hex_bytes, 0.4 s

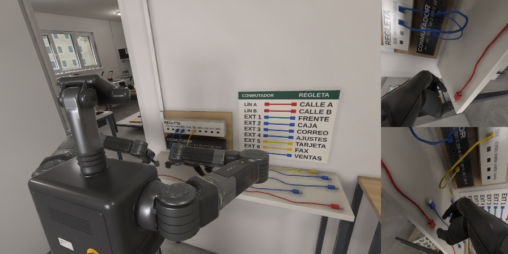R 38 556 766, 51 83 -22, 39 0 92, 13, tips 15 27 124, 15 67 125, 6 44 74, -10 40 66, -22 39 60. L -306 555 914, -48 84 25, -46 1 -89, 13, tips 15 -27 124, 15 -67 126, 6 -43 74, -10 -40 66, -21 -40 59. Base. Camera 1456, -4 36 93, 99 10 0

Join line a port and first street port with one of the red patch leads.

8047FC81182D7FD84DDB980080080080080080080080080080080080080080080080A80B80C7C67F97D6DB9800800800800800800800800800800800800800800800800800800
